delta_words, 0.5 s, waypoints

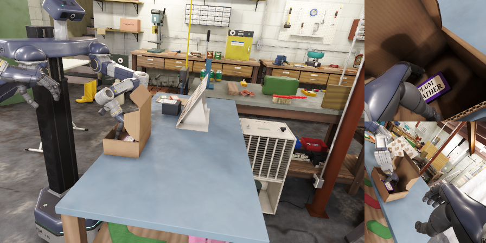R -433 265 743, 30 94 17, 81 -35 47, 50, tips 15 14 124, 21 79 125, 4 80 125, -13 80 121, -27 82 109. L -230 550 1044, 0 100 0, -100 0 9, 96, tips 15 12 123, 21 -104 125, 4 -106 125, -12 -106 121, -28 -102 103. Base. Camera 575, 3 38 92, 100 -7 0

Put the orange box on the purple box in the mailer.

R right 0 tipaway 0 open 1t500500500i500500500m500500500r500500500l500499500 L left 16 up 81 away 19 ccw 1t500500500i500499500m500500500r500500500l500500500 B500500500
